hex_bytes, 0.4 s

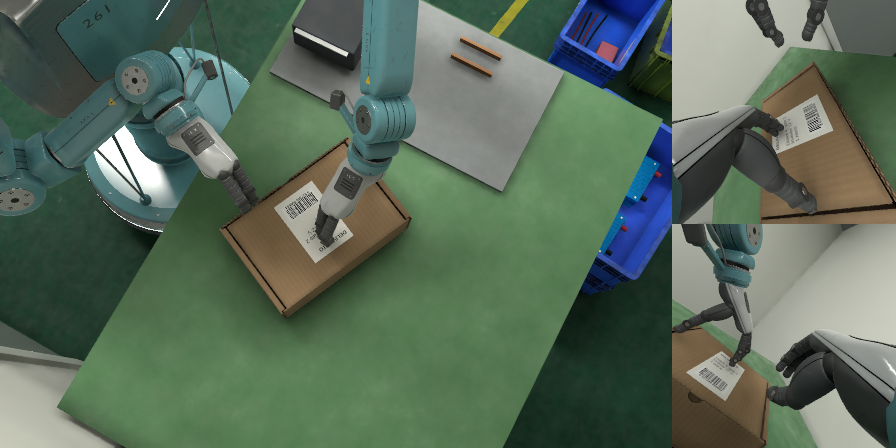R -143 1228 309, 35 82 -46, 49 -57 -66, 25, tips 15 27 124, 21 67 125, 4 67 125. L 11 1305 309, 9 100 1, 55 -5 83, 96, tips 15 13 123, 21 -106 124, 6 -106 125. Base. Camera 1408, 0 98 21, 100 0 0

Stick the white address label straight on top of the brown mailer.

800800800800800800BBD8008008008008008008008008007D27EB8268008008000008008008008008008007EC7FE806800800800
